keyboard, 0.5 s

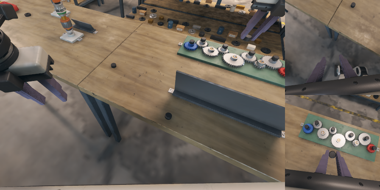R 392 281 477, 10 94 32, 95 0 -30, 25. L -254 319 222, -4 98 18, 98 0 19, 48. Base. Camera 1302, 0 81 59, 100 0 0

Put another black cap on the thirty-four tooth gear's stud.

R> d53 f87 w61 x24
